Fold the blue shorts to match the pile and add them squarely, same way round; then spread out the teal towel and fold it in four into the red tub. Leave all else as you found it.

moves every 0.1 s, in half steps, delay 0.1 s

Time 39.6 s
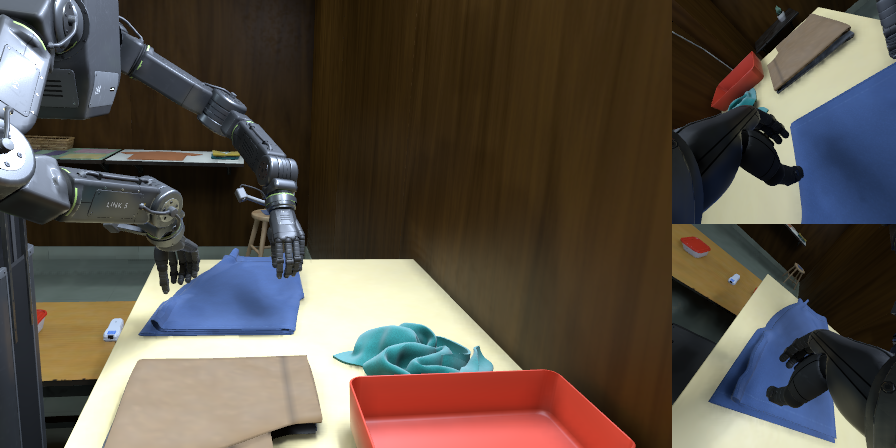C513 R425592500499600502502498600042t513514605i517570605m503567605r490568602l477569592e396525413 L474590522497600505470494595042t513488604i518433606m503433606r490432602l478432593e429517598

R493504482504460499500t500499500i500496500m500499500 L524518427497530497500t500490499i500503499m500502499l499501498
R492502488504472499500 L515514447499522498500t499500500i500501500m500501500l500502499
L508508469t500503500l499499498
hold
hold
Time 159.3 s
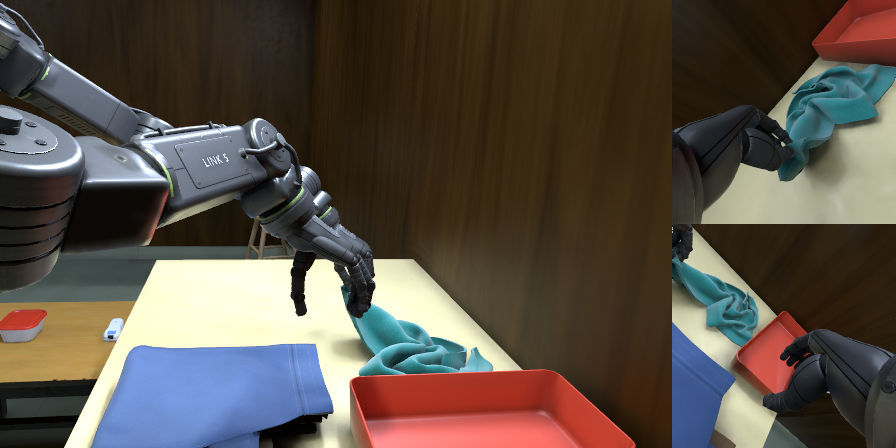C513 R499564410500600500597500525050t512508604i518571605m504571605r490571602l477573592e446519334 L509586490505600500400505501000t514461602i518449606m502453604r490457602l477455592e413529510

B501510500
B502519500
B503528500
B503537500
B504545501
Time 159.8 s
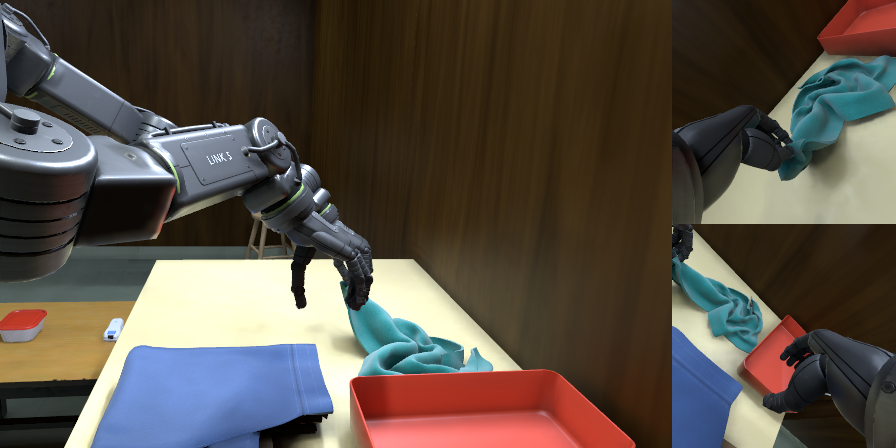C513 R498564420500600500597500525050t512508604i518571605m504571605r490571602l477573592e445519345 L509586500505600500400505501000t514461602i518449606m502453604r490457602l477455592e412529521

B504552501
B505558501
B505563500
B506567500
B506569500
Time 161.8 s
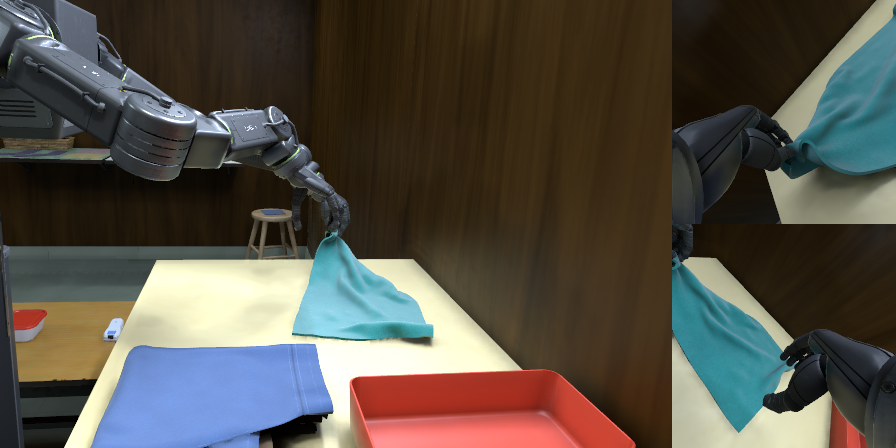C513 R491564515500600500597500526050t512508604i518571605m504571605r490571602l477573592e438519438 L501586595505600500400505500000t514461602i518449606m502453604r490457602l477455592e404529615

hold
hold
hold
hold
hold
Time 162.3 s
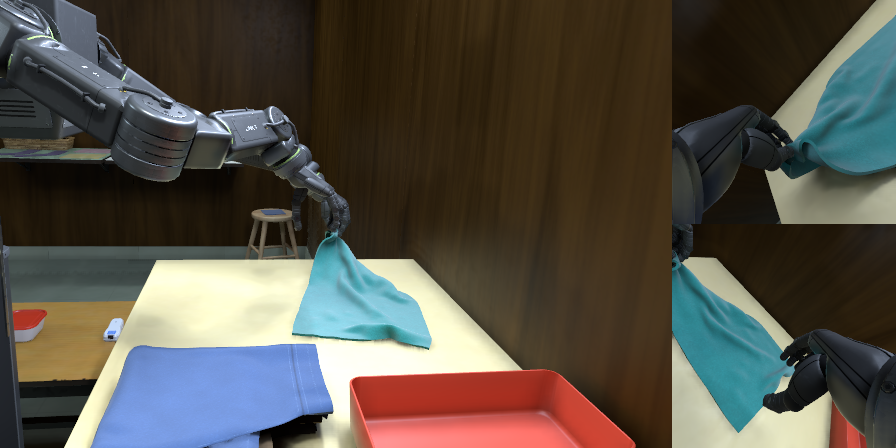C513 R491564515500600500597500526050t512508604i518571605m504571605r490571602l477573592e438519438 L501586595505600500400505500000t514461602i518449606m502453604r490457602l477455592e404529615

R499530490500492500500
R500562482502484499500i500499500
R500588473502476499500
R501596470502474499500
R501592470500472497500
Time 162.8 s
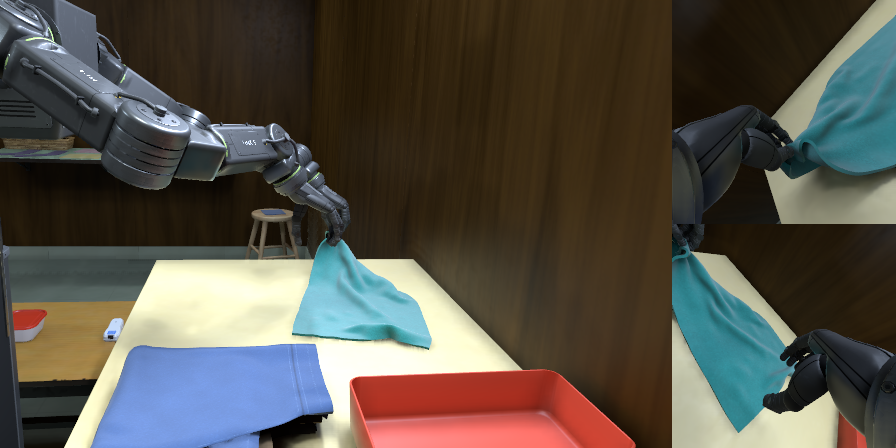C513 R491575512500600500593500535050t512508604i518570605m504571605r490571602l477573592e435522436 L501586595505600500400505500000t514461602i518449606m502453604r490457602l477455592e404529615

R500588473502472496500t500501500m500499500l500499500
R500582476502472496500
R499578477503474497500e490512495
R500572479503474497500
R500566482502474499500r500499500
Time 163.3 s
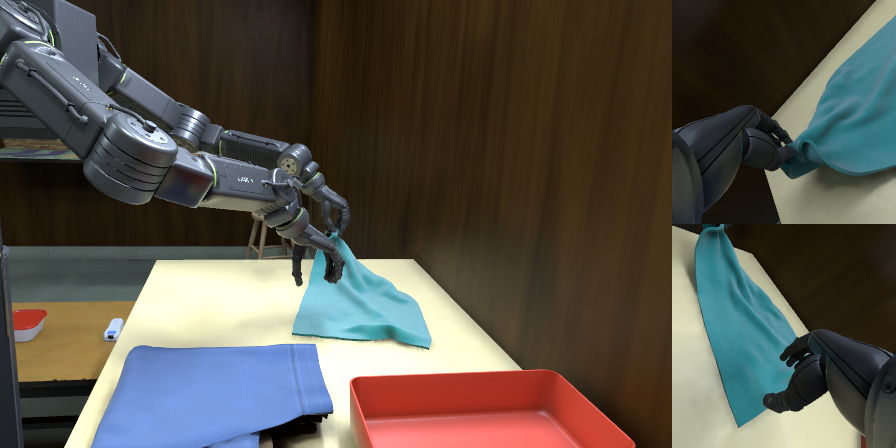C513 R492591507502600501585498552049t512509604i518570605m504570605r490571602l477572592e432525434 L501586595505600500400505500000t514461602i518449606m502453604r490457602l477455592e404529615

R499560487500472497500
R499554493500474497500
R499550496502480499500
R499544498502490499500
R497540500
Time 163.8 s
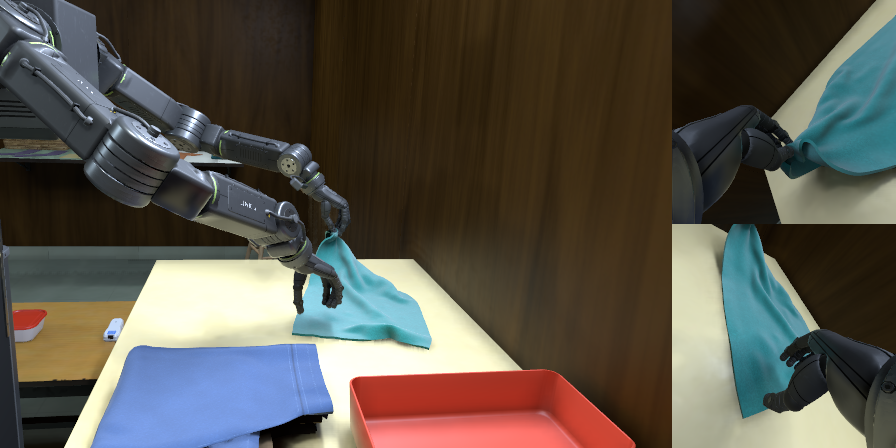C513 R492603506502600502576497565049t512509604i518570605m504570605r490570602l477572592e432527436 L501586595505600500400505500000t514461602i518449606m502453604r490457602l477455592e404529615

R497536500
R497534500
R497530500
R497526500
R497520500
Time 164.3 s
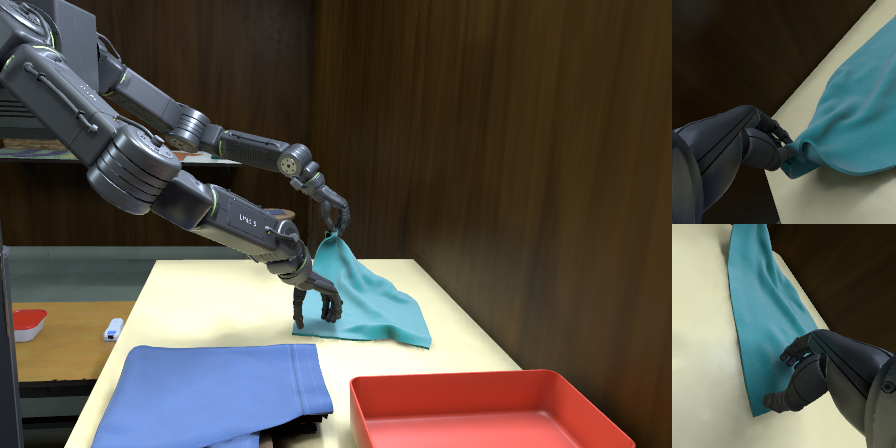C513 R492610506503600502576496565049t512509604i518570605m504570605r490570602l477572592e431530439 L501586595505600500400505500000t514461602i518449606m502453604r490457602l477455592e404529615

R497512500
R497506500
hold
hold
Rt501502500i500498500m500498500r500498500l500498500
R497504500502500499500t501511500i500494500m500497500r500494500l500494500
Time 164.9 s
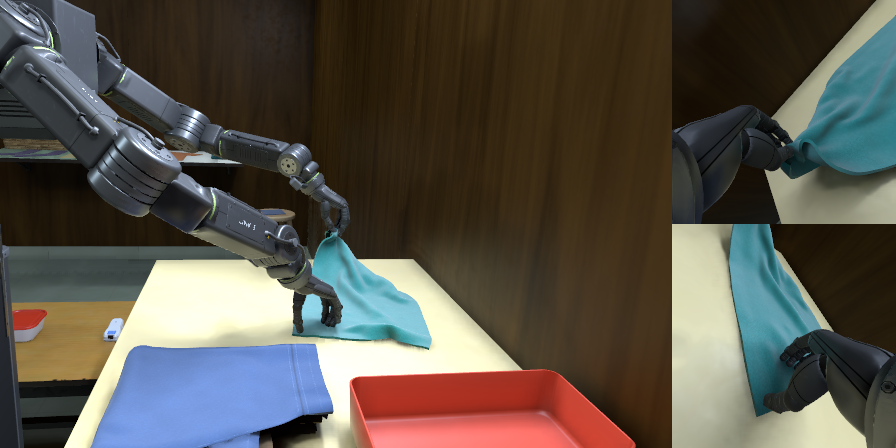C513 R492611506502600502576497565048t512509604i518570605m504569605r490570602l477571592e431531440 L501586595505600500400505500000t514461602i518449606m502453604r490457602l477455592e404529615

Rt502526496i500487499m500493499
Rt504540487i500480496m500489497r500495500l500496500
Rt505540484i499478495m500487497r500495500l500495500
R500502500502500499500t502521491m500489498r500491500l500491500
R500498500500500497500t500503500i500492498m500493500r500491500l500490500
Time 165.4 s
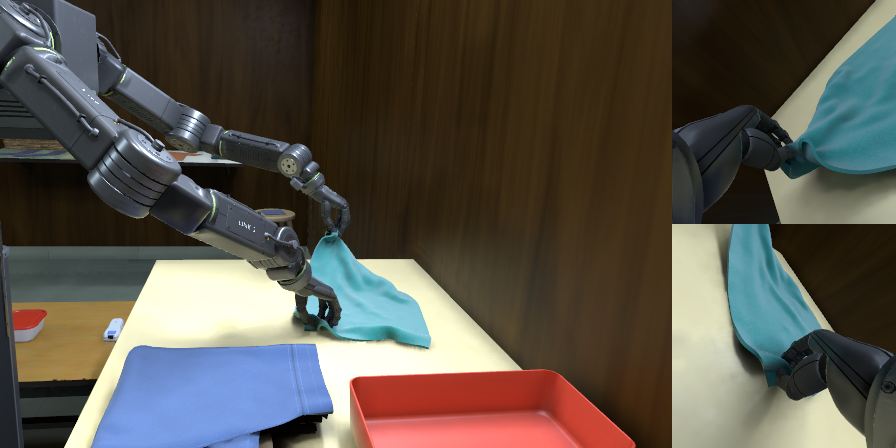C513 R492611506503600503576496565001t515541597i517554603m504556603r490561602l477562592e431531440 L501587595505600500400505500000t514461602i518449606m502453604r490457602l477455592e404529615

Rt500498502i500494499m500497501r500493500
R497500500500500497500t499494504i500497500m500499501r500498500l500498500
R498500501502500499500t498487505i500501501m500501501r500501500l500502500
R498500501503500497500t498483505i500504501m500502501r500503500l500504500
Rt499486504i501503501m500501501r500501500l500501500
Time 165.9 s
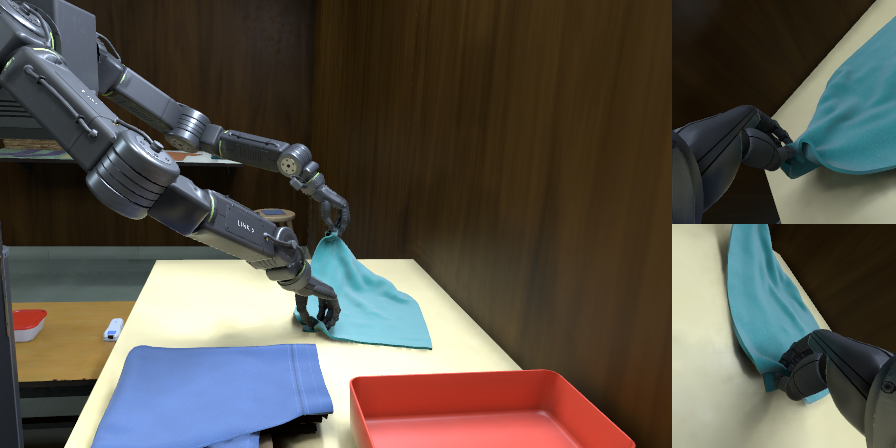C513 R493611506504600504576494565011t513531602i517554604m504555604r490556602l477558592e431532440 L501586595505600500400505500000t514461602i518449606m502453604r490457602l477455592e404529615

Rt499488503m500501501
R497502500502500499500t499495502i500499501m500499501r500497500l500497500
R496504498502500499500t500502500i500498500m500499500r500495500l500495500
R496504498503500497500t502517494i499491497m500496498
Rt504530486i499483493m500491496r500496500l500496500
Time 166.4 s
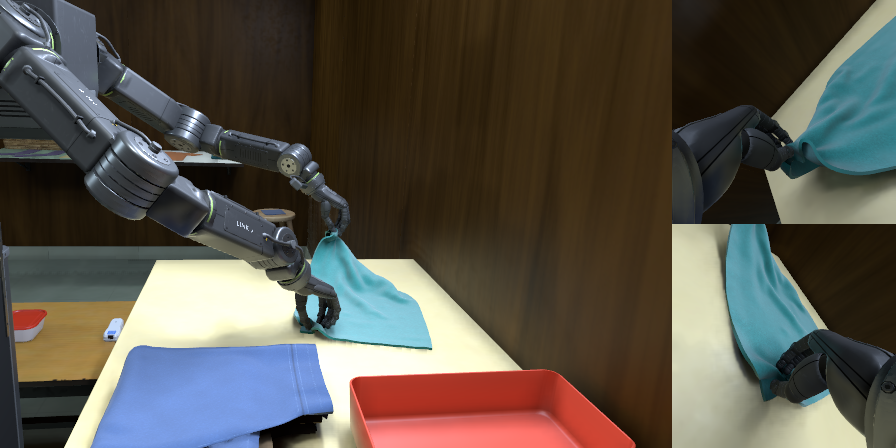C513 R492611506506600505576493565012t513529603i517553605m504555605r490552602l477554592e430532439 L501586595505600500400505500000t514461602i518449606m502453604r490457602l477455592e404529615

R500504500505500496500t505533481i499481492m500490496
R500500500503500495500
R499500498503500495500t505527483m500492497r500499500l500499500
R497500500503500495500t505527483i501481492r500498500l500498500
R496500498505500496500t505528482i501480492m501492497
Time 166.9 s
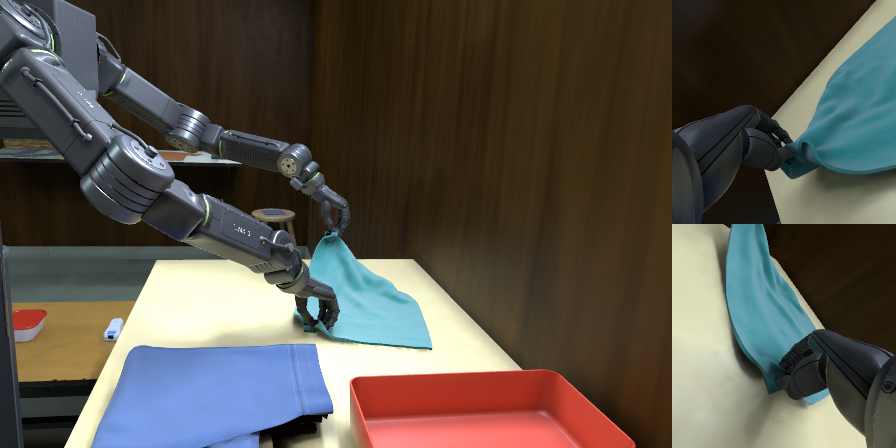C513 R493611506508599507575489565002t512537601i515552604m503551603r490550602l477551592e429533439 L501586595505600500400505500000t514461602i518449606m502453604r490457602l477455592e404529615

Rm501491497r500498500l500498500
R495500497i501479491r500498500l500498500
Rt504528482m500490496r500498500l500498500
Ri494481492m500489496r500498500
Ri500479491l500499500
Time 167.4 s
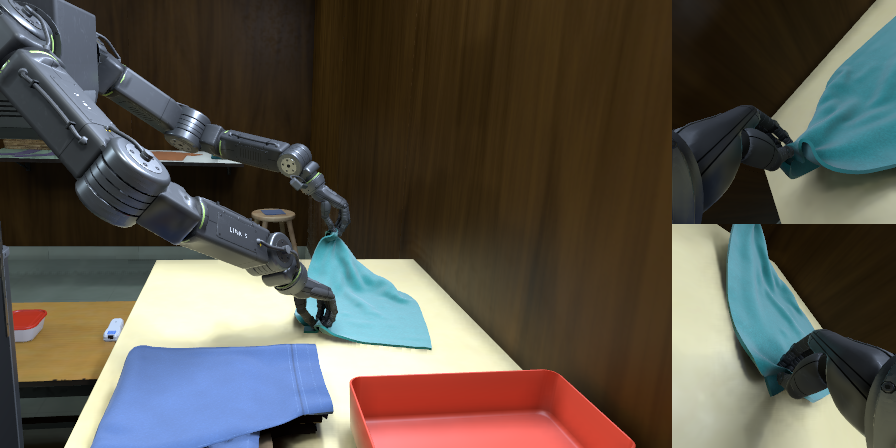C513 R492611506510599509575487565000t509539600i515551605m503551605r490547603l477549592e428534438 L501586595505600500400505500000t514461602i518449606m502453604r490457602l477455592e404529615

Rl500499500
Rt508528482i501478490m501488495r500498499l500498500
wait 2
Rt507529481
Ri498477490
R497494500 L497496500
R497486500r500498500 L494496500500502500500
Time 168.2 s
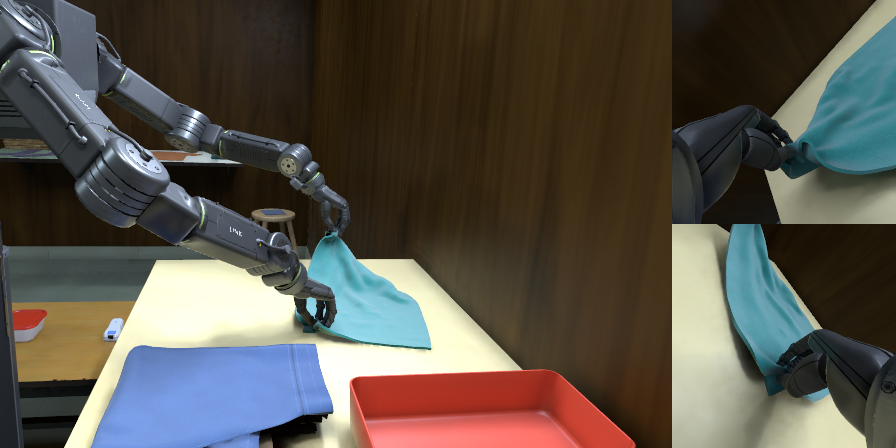C513 R492611506510599509575487565000t511539601i519550605m502551605r489546602l477546592e428534438 L501586595505600500400505500000t514461602i518449606m502453604r490457602l477455592e404529615

R499476498m502488495l500499500 L492492499500504500500
R499468498 L490490501
R497462500m502487494 L487486501500504500500
R497458500 L487484501500504500500
R497454500t507529481r500498499 L487482501500506500500
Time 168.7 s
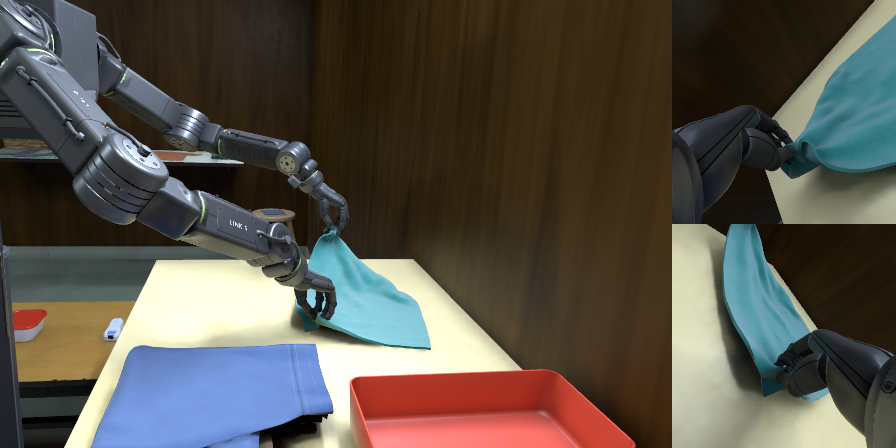C513 R492606506510599508575487565000t511539601i520549605m504551605r489546603l477545592e428532435 L499585595505600500400505503000t514461602i518449606m502453604r490457602l477455592e402529617

R500450500498504501500 L487480501500506500500
R501446502497506505500 L487476501500508503500
R506442500497508505500t507529480i496478489e516470491 L486472502
R507436502495508507500 L484468503500508503500
R508432501497508505500 L483464502500508503500
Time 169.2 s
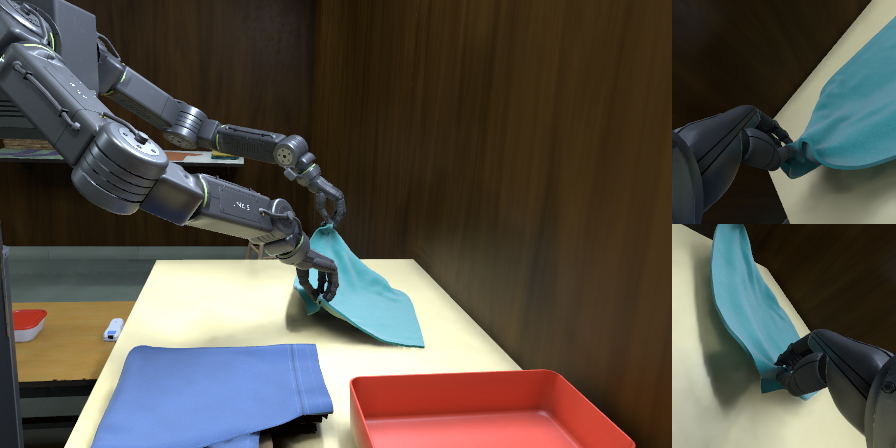C513 R493595506508599507578490562000t511540601i520550605m504551606r489545602l477545592e430527432 L497580595504600500400504507000t514461602i518449606m502453604r490457602l477455592e401527620

R513426502497508505500 L483460502500508503500
R514424501497508505500 L483456502500508503500
R518420503494508505500 L482452500500508503500
R520416501494508505500 L482450500500506503500
R523410502495508507500 L480446501500506503500
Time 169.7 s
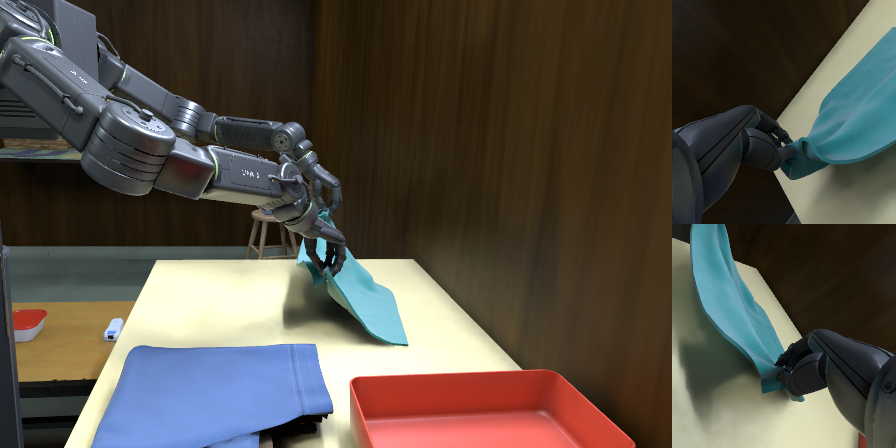C513 R496580506504600503582495558000t511540601i519550605m504551606r489545602l477545592e433520431 L494572595502600500401502512000t514461602i518449606m502453604r490457602l477455592e399524624

R523406502497508505500 L480442501500506503500
R525402502497508505500e528452510 L479438503501508504500
R527398503497508505500e529448512 L477436501501508504500
R523414502 L480446501
R513444502497504503500
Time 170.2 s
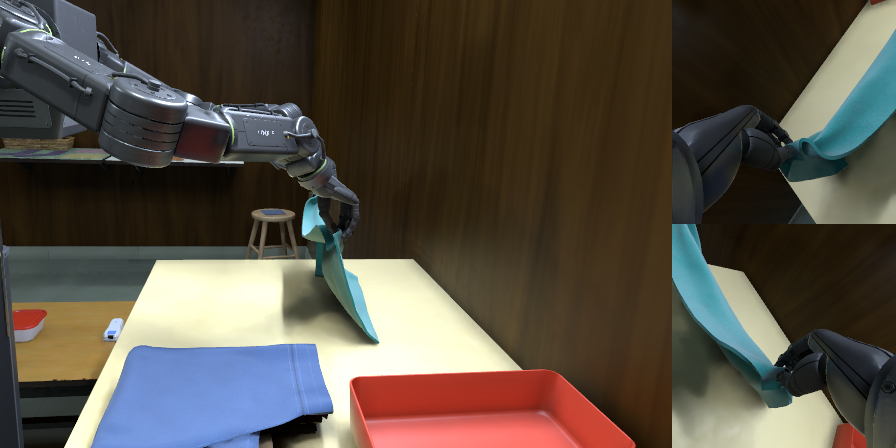C513 R502562507501600501585499553000t511540601i519550605m504551606r489544602l477545592e438511432 L490561596501600500401500517000t514461602i518449606m502453604r490457602l477455592e397519628

hold
L496494498500502500500
hold
hold
L499498498
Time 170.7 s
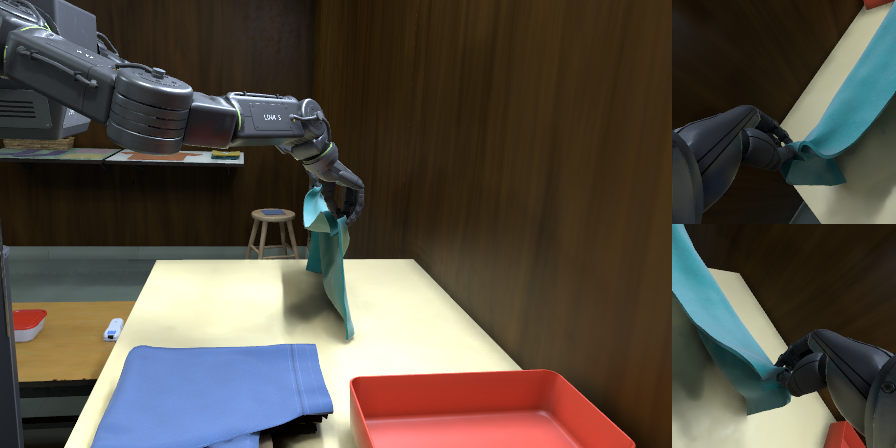C513 R502559507500600500585500553000t511540601i519550605m504551606r489544602l477545592e439510433 L489559596500600500402500518000t514461602i518449606m502453604r490457602l477455592e397518629

hold
hold
hold
hold
hold
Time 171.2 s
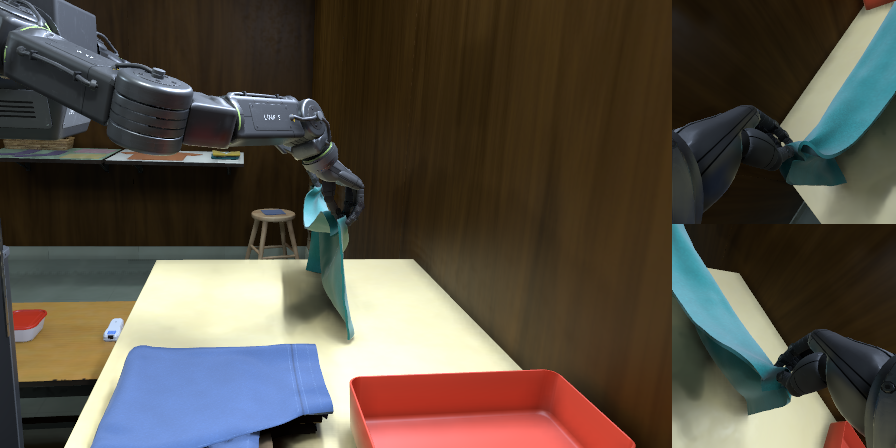C513 R502559507500600500585500553000t511540601i519550605m504551606r489544602l477545592e439510433 L490559596500600500402500518000t514461602i518449606m502453604r490457602l477455592e397518629

hold
hold
hold
hold
hold
R499496496500506500500 L493494504500494500500
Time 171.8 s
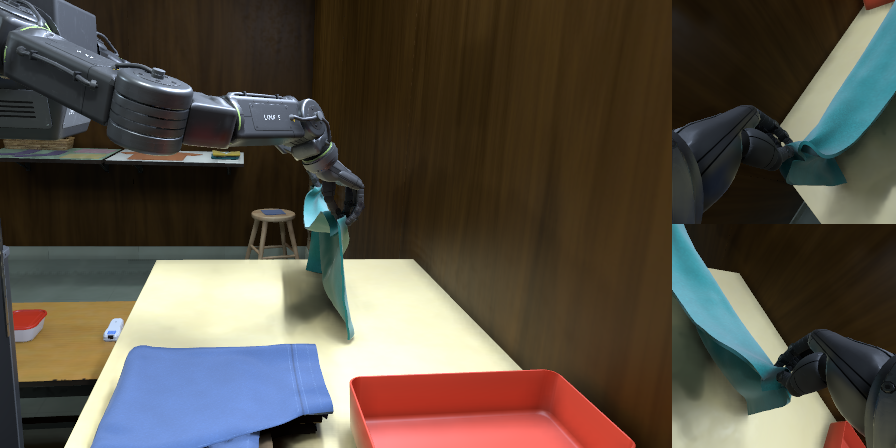C513 R502559507500600500585500553000t511540601i519550605m504551606r489544602l477545592e439510433 L490559596500600500402500518000t514461602i518449606m502453604r490457602l477455592e397518629

R499492493500512500500 L490492506500490500500
R501488492500518500500 L485488510500486500500
R499486490500520500500 L485488513500484500500
R499488490500522500500 L485488513500482500500
R498488491500522500500 L486488512500484500500
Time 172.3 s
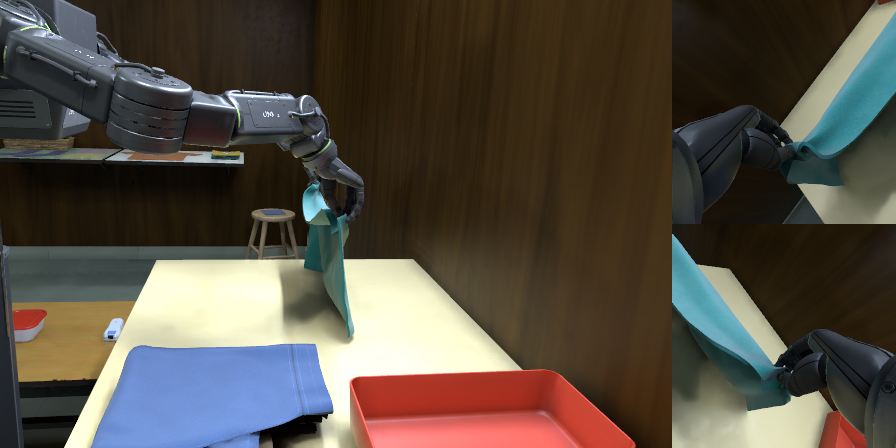C513 R503557506500600500590500543000t511540601i519550605m504551606r489544602l477545592e439510432 L488557598500600500400500509000t514461602i518449606m502453604r490457602l477455592e395518630

R498492494 L488492508500488500500
L493494504t505469478
R499496498
hold
hold
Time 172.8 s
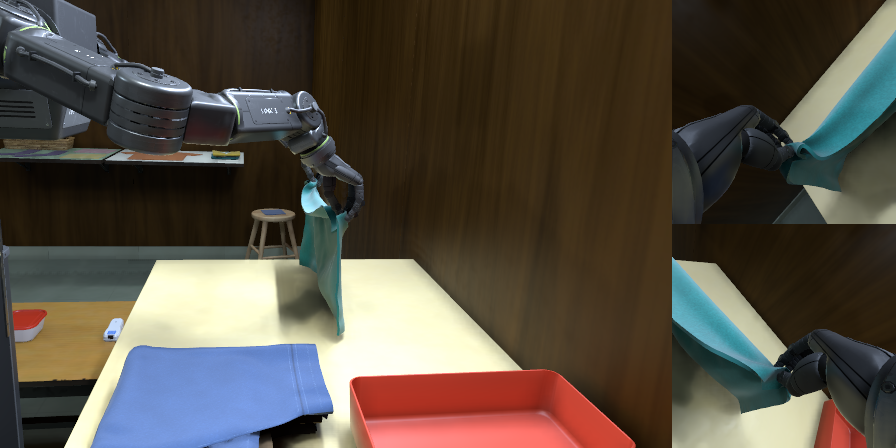C513 R503556505500600500593500537000t510540601i519549605m504551606r489544602l477545592e439510433 L487556599500600500400500504000t514461602i518449606m502453604r490457602l477455592e394518631

hold
hold
hold
R499496498 L497494500e503490500
R499484498e500486503 L497484500e503480500
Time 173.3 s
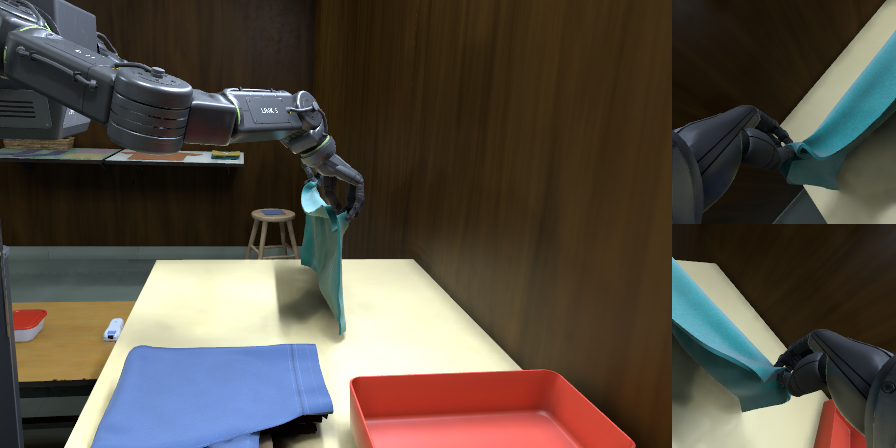C513 R503556505500600500593500537000t510540601i519549605m504551606r489544602l477545592e439510433 L487556599500600500400500504000t514461602i518449606m502453604r490457602l477455592e394517631

R497468500e500470503 L497468500e504464499
R496450498e501452502 L497450500e504452499
R496434498e501442502 L497434500e504444499
R497430497e501438502 L497430500e504440499
R499432498e503440503 L499430498e506440498
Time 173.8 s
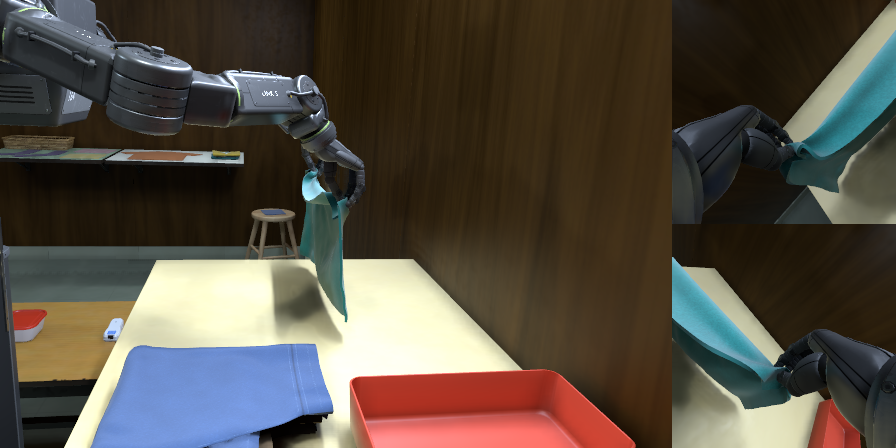C513 R503547505500600500593500537000t510540601i519549605m504551606r489544602l477545592e439501432 L487547599500600500400500504000t514461602i518449606m502453604r490457602l477455592e394508631

R499438498e503442503 L499438498e506442498
R497444500e503446503 L499442498e503446497
R497448500e501448504 L497446500e503448497
R497446500e501448504 L496446498e503446497
R497444500e501446504 L496444498e503446497
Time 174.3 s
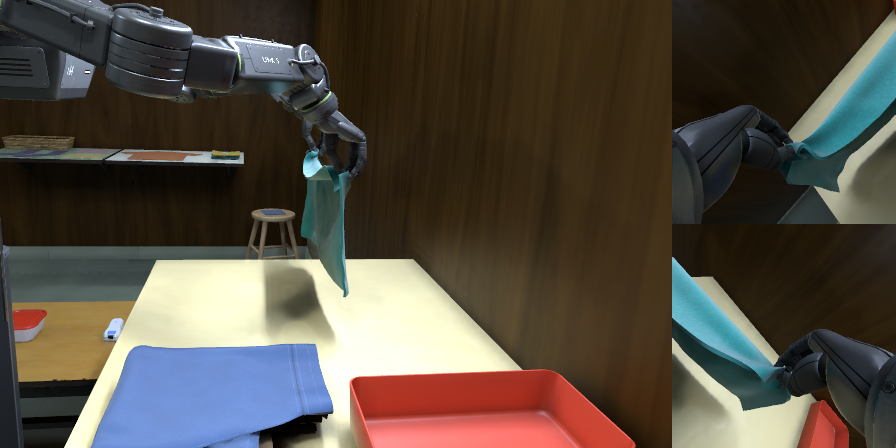C513 R503536505500600500593500537000t510540601i519549605m504551606r489544602l477545592e439490433 L487536599500600500400500504000t514461602i518449606m502453604r490457602l477455592e394497631

R496448498e501446504 L496448498e503446497
R497460497e500454503 L497460500e502454496
R497478497
hold
hold
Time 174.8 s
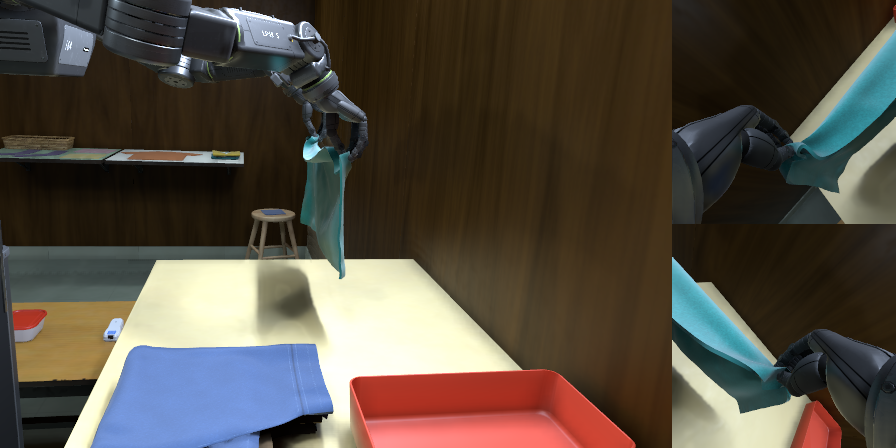C513 R503529505500600500593500537000t510540601i519549605m504551606r489544602l477545592e439482433 L486529599500600500400500504000t514461602i518449606m502453604r490457602l477455592e394489631

hold
hold
R497496500
hold
hold
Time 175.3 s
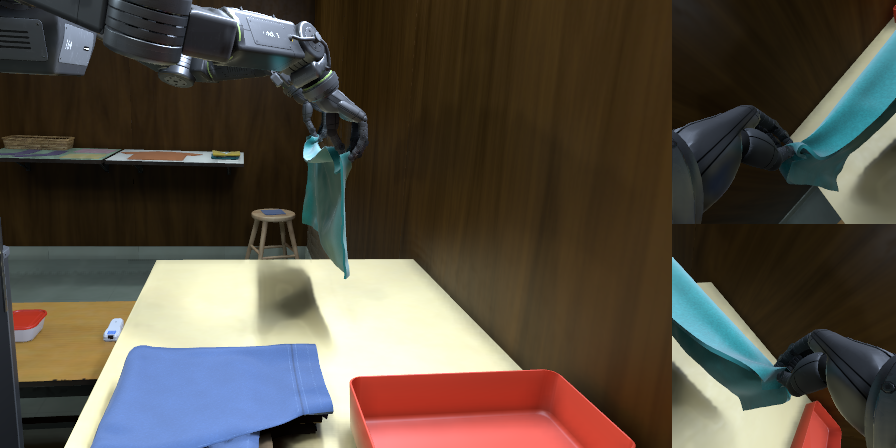C513 R503529505500600500593500537000t510540601i519549605m504551606r489544602l477545592e439482433 L487529599500600500400500504000t514461602i518449606m502453604r490457602l477455592e394489631

hold
hold
hold
hold
hold
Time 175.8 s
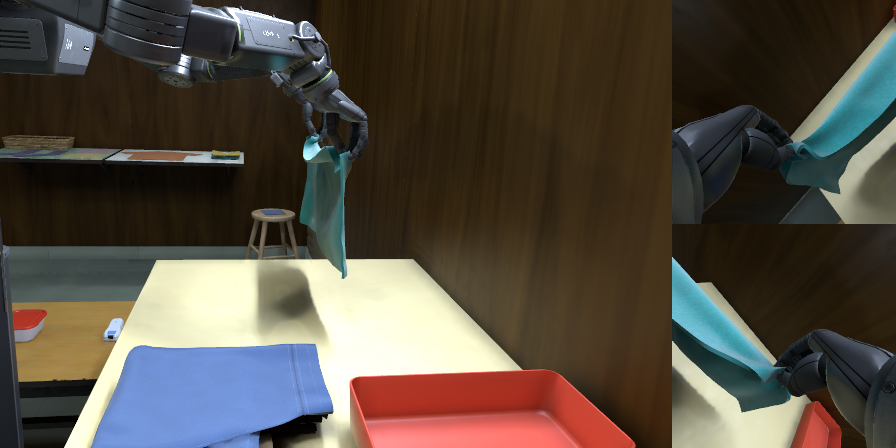C513 R503529505500600500593500537000t510540601i519549605m504551606r489544602l477545592e439482433 L487529599500600500400500504000t514461602i518449606m502453604r490457602l477455592e394489631

hold
hold
hold
hold
hold
hold
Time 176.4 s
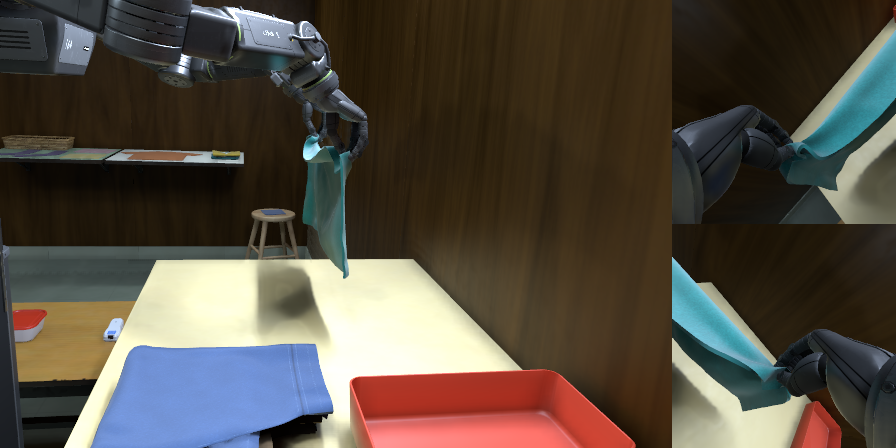C513 R503529505500600500593500537000t510540601i519549605m504551606r489544602l477545592e439482433 L487529599500600500400500504000t514461602i518449606m502453604r490457602l477455592e394489631

hold
hold
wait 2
R497516497 L498516501
R498534494 L497536503
R499552493 L497552505
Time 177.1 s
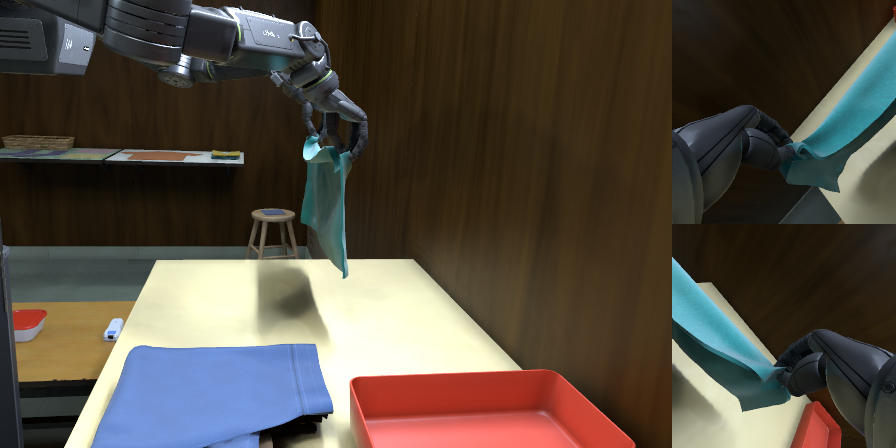C513 R503530505500600500593500537000t510540601i519549605m504551606r489544602l477545592e439483433 L487530599500600500400500504000t514461602i518449606m502453604r490457602l477455592e394490631

R499558493500498500500 L495558507500502500500
R499560493 L495560507
R499562493499496498500 L495562504500504500500
R498562494 L495564504
R495566494500496500500 L494564502502504499500
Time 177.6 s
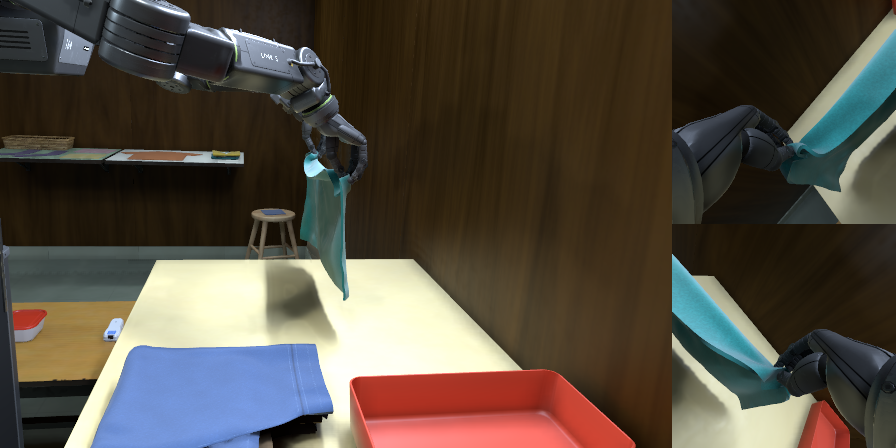C513 R503541504500600500592500539000t510540601i519549605m504551606r489544602l477545592e437488434 L486542600500600500400500505000t514461602i518449606m502453604r490457602l477455592e393494629

R488568495502496499500 L487568501502504499500
R476572494502494496500e486528499 L477570498500506497500
R461570492502494493500 L461570494500506494500
R447568488502494493500 L447566493499506493500
R433558487503494495500 L434556491501506492500
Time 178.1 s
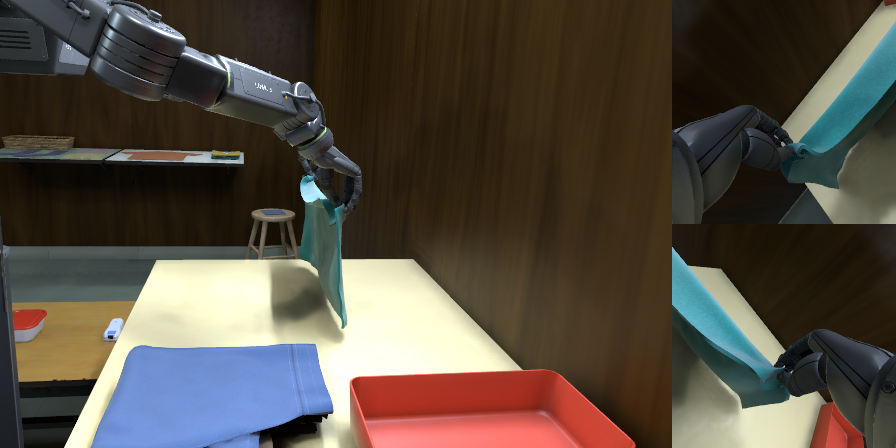C513 R500555503502600501591498542000t510540601i519549605m504551606r489544602l477545592e434494433 L483555600502600500400502509000t514461602i518449606m502453604r490457602l477455592e388499629

R426546485503494495500 L426546488499506493500
R417536484505496493500 L419536486499504493500
R413530483503496492500 L413530485499504493500
R409530484 L409528487499504493500
R411530482502496496500 L409530487
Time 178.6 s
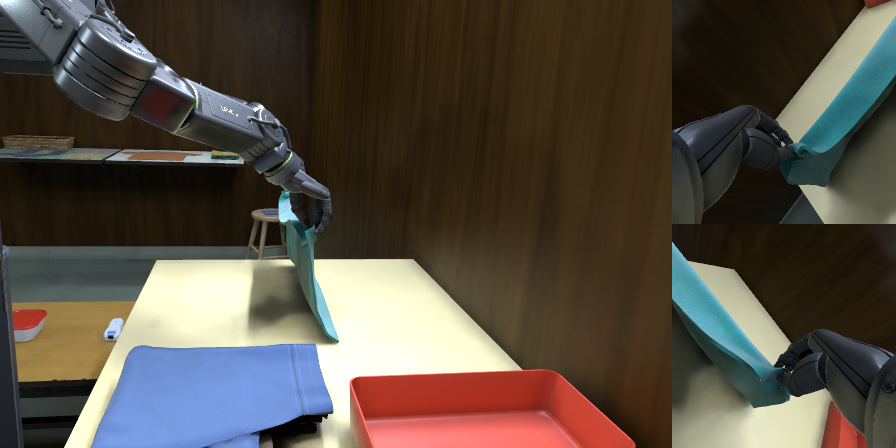C513 R486564500507600503589493545000t511540601i519549605m504551606r489544602l477545592e425499425 L469564597507600499401507512000t514461602i518449606m502453604r490457602l477455592e375502633

R415536484502496499500 L413536485500506497500
R419542486502494499500e462514475 L419542486e451500511
R422550486500494500500 L422548486500506500500
R424554486500494500500 L423554488500506500500
R426558485500494500500 L424556489500506500500
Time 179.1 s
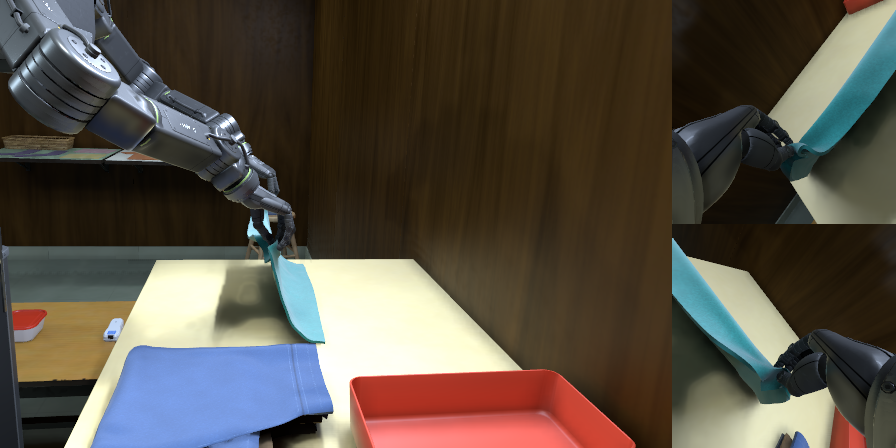C513 R470572498508600504587491548000t511540601i519550605m504551606r489544602l477545592e417503420 L453572595509600499402509515000t514461602i518449606m502453604r490457602l477455592e365503635

R426558485500494500500 L426558488500508500500
R427556486500494500500 L429556488
R430554487500494500500 L430556487500508500500
R433552490500494500500 L431552488
R434548488500494503500 L434548488500506503500
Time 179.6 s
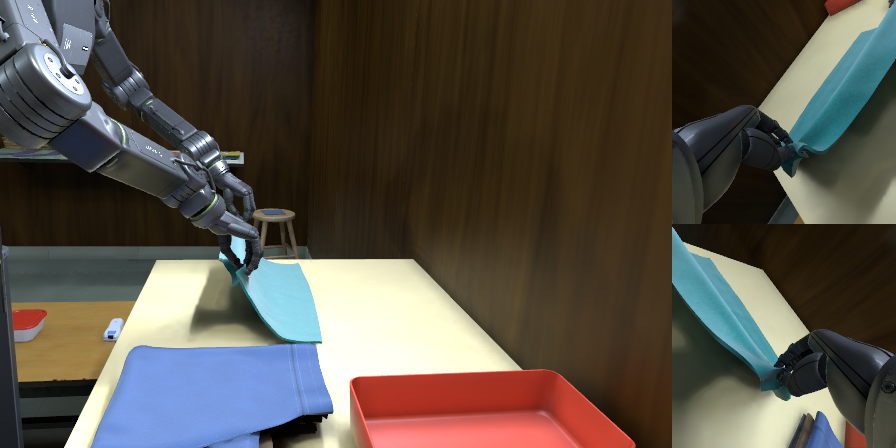C513 R456583495508600504585491551000t511540601i519550605m504551606r489544602l477545592e408508418 L439583592509600498402509520000t514461602i518449606m502453604r490457602l477455592e356506633

R436544490500492503500 L436544490501506504500
R437542488498492504500 L437542491501506504500
R440540489e479510497 L438540490501506504500
R441540490495494504500e480510499 L441538490501506504500
R441536490497494505500e483508499 L443536489502508506500
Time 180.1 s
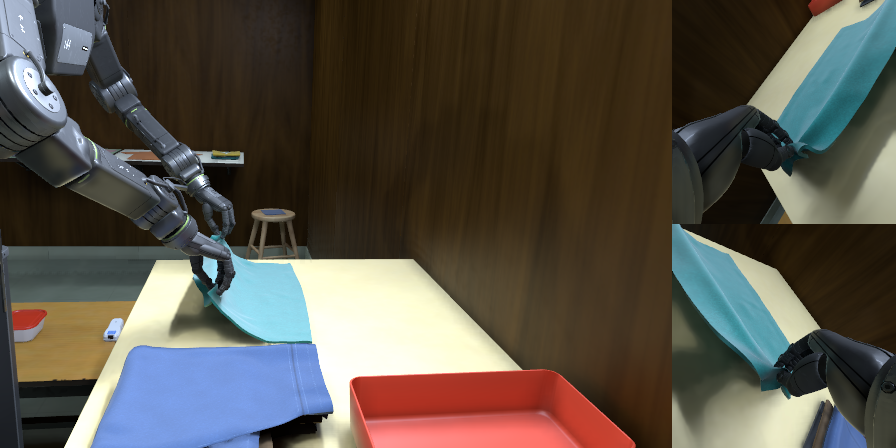C513 R444592493506600504583493555000t511540601i519550605m504551606r489544602l477545592e403511417 L427592590507600498403507524000t514461602i518449606m502453604r490457602l477455592e350508631

R445534492497494505500 L447532491502506506500
R461524492 L459522493
L476512497501502504500
R489504496498498501500
hold
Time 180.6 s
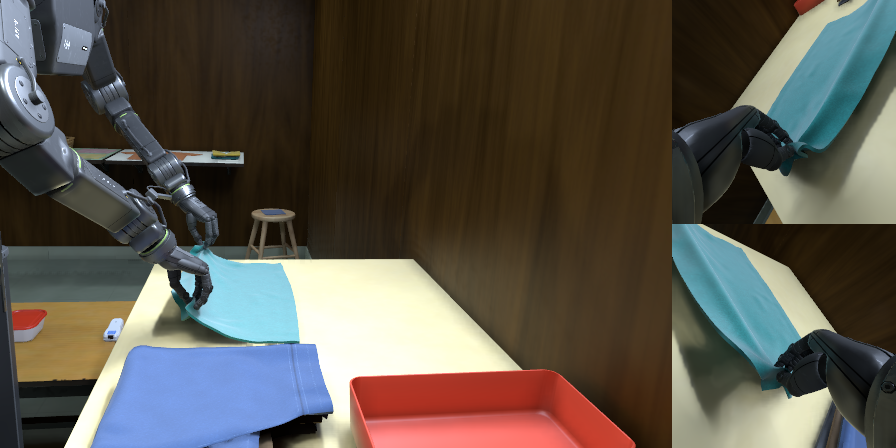C513 R436597492503600503582496558000t511540601i519550605m504551606r489544602l477545592e400512417 L419597589504600499404504527000t514461602i518449606m502453604r490457602l477455592e347508630

hold
hold
R492508497 L490508498
R483518496 L482518497
R480526496 L478526496
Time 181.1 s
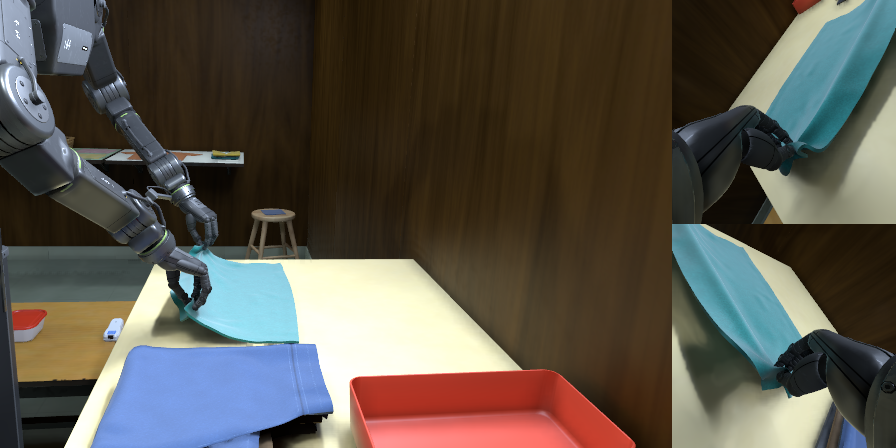C513 R435598492503600502581496558000t511540601i519550605m504551606r489544602l477545592e400512417 L418598589503600499404503527000t514461602i518449606m502453604r490457602l477455592e346509630

R480528496 L479528497
R483530496 L482530497
R486530496 L486532499
R488530495 L489532499
R490530495 L492528499
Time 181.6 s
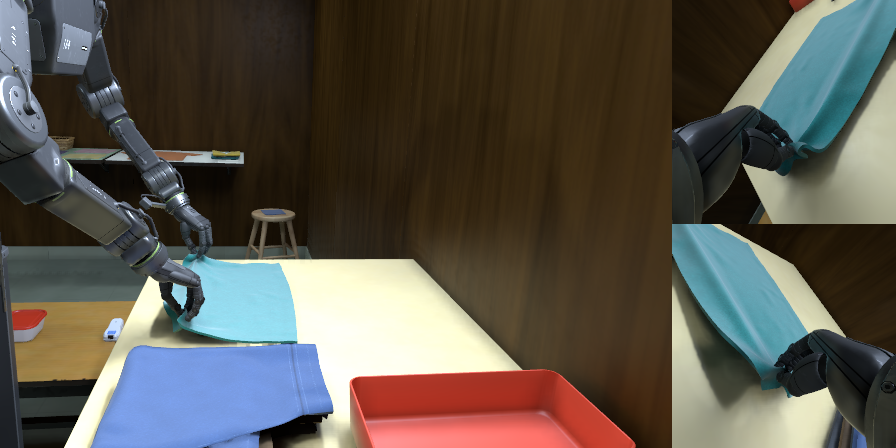C513 R432604491503600502581496558000t511540601i519550605m504551606r489544602l477545592e397515419 L415604588503600499404503527000t514461602i518449606m502453604r490457602l477455592e344512626

R493528495 L493526501
R496524498 L496524501500500497500
R499520498500500497500 L497522500
R499518498502500496500t507529481r500499500 L497518500499500496500t504470479
Rt506521488i497482492m499489495r500501500l499501500 L497512500t502477487i499520492m501506497r500499500l500499500
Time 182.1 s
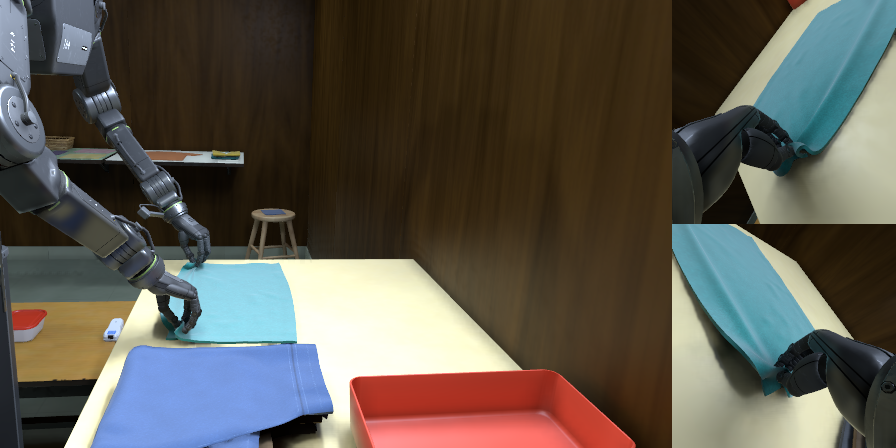C513 R431609491504600502581496558000t511540601i519550605m504551606r489544602l477545592e395518421 L414609588504600499404504527000t514461602i518449606m502453604r490457602l477455592e343515623

Rt503503499i498493498m499495498r500505500l499505500 Lt500495498i499510497m501501500r500495500l500495500
R495502497t502488503i499501500m499501499r500508500l499508500 L494502502t498511502i500500499m501495501r500493500l500492500
R495500494m501499500l500506500 L491502502t498511502i499502499m501497501l500495500
R492500494t504483502i500505499m501504499r500509500l500507500 L489502502t497518502i499497499m501491501r500492500l500492500
R492498494t502489502i500502500m500501500r500503500l501503500 L489500502t498512501i499500499m501496500r500497500l500497500
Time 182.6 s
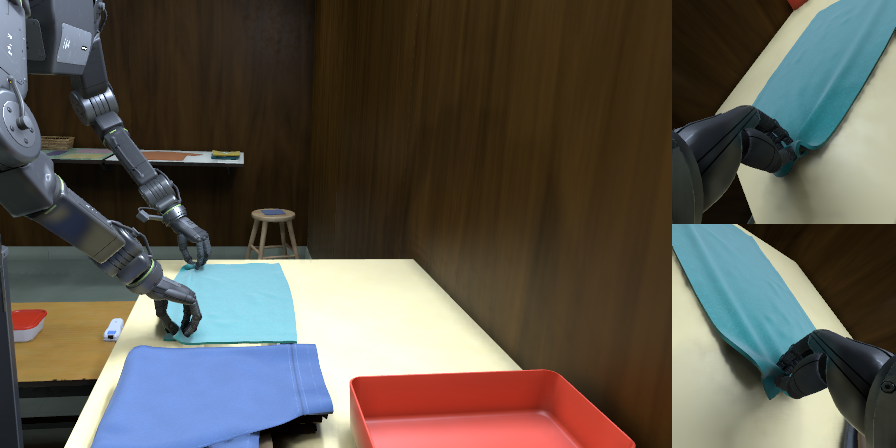C513 R431610490505600503581494558009t512530604i518551606m503551605r489551602l476552592e393518421 L413610589505600498404505527007t514469604i518448605m503450605r490450602l477449592e342516622

R489500494t502486501i500507500m500506500r500506500l500507500 L489500502t498515500i499494499m500493500r500493500l500493500
R489500494i500503500m500503500r500502500l500503500 L489498502t499509500i500497500m500498500r500497500l500497500
R489500494t500487499i500508500m500508500r500508500l500508500 L489500502t500512500i500491500m500493500r500492500l500492500
R489500494t500493500i500502500m500502500r500502500l500502500 L489500502t500507500i500494500m500496500r500495500l500495500
R489500494t499490499i500506500m500507500r500507500l500507500 L489500502t501509500i500489500m500491500r500491500l500491499
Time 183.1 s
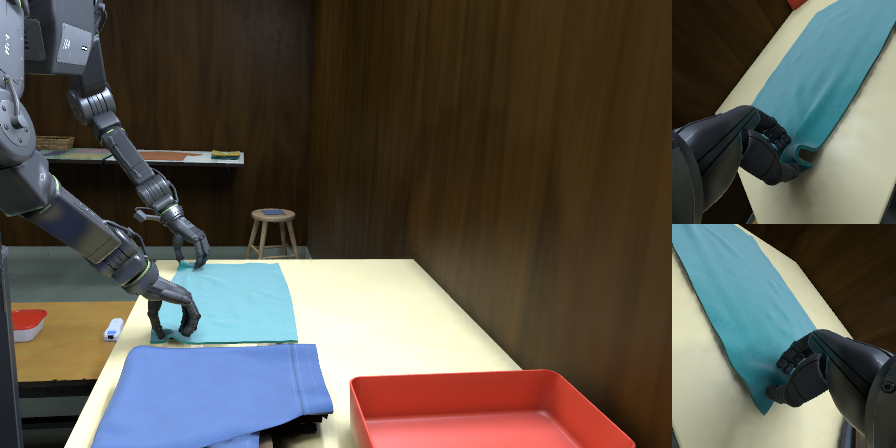C513 R429610489505600503581494558032t514514604i518559605m504559605r489559602l477561592e392518420 L411610589505600498404505527033t512487604i517440605m504442605r490442602l477440592e340515622

R489500494t499491499i500506500m500506500r500506500l500506500 L489500502t501506499i500490499
Lr500495500
Rt499496500 Lt501501500i500500501
Rt499499500 Lt501498501i500502501m500501500r500501500l500501500
R499500498t500502501 Lt501481499i500510500m500505499r500504500l500504500
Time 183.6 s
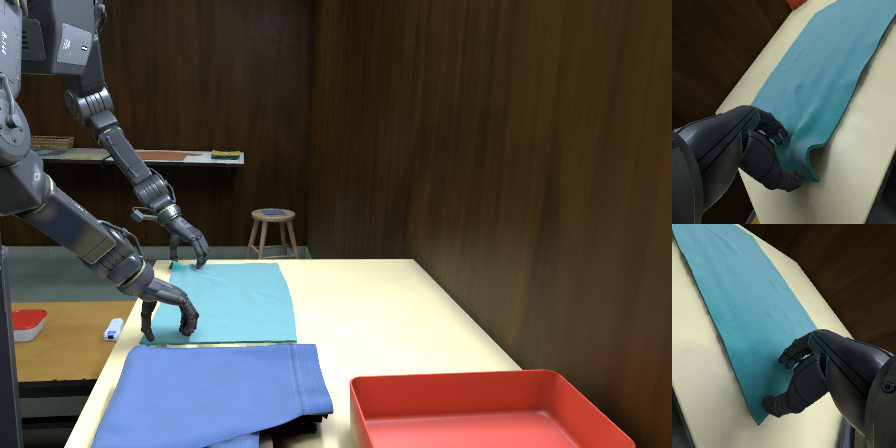C513 R428610489505600503581494558047t513506604i518566605m503565605r489566602l477567592e391518419 L410610589505600498404505527048t513493604i517430605m504434605r490434602l477433591e339515622

Rt500503501 Lt502467494i500516498m500509498
Rt500504501 Lt503464489i500519496m500511497r500505500l500505500
Rt499505500 Lt502479493i500513497m500510498r500507500l500507500
Rt499505500 Lt500498500i500505500m500507500r500510500l500509500
Rt499505500 Lt499506503i500502501m500503501l500508500
